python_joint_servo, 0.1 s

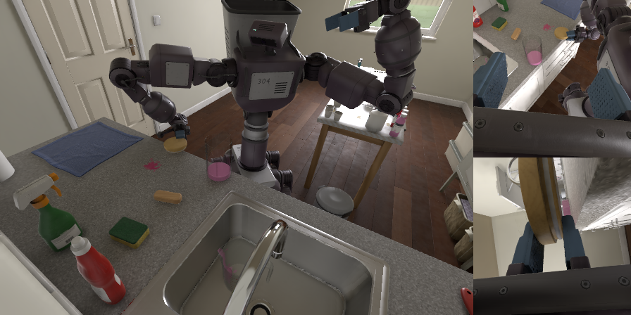R joints 14 97 -108 136 82 103 -128, 209 -430 944, 100 0 0, 0 3 -100, 24. L joints 81 43 1 119 -61 83 -3, 407 89 1439, -14 -92 -37, -97 20 -14, 94. Torso joints 223. Camera 1127 -413 1532, -76 21 -61, 24 97 4
right.servo_j([0.239, 1.701, -1.885, 2.381, 1.434, 1.791, -2.235])
right.gripper.move(0.024)
left.servo_j([1.418, 0.744, 0.018, 2.075, -1.065, 1.445, -0.060])
left.gripper.move(0.094)
torso.move(0.223)

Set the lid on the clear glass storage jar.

right.servo_j([0.258, 1.791, -1.875, 2.414, 1.429, 1.745, -2.179])
right.gripper.move(0.000)
left.servo_j([1.417, 0.744, 0.019, 2.075, -1.065, 1.445, -0.061])
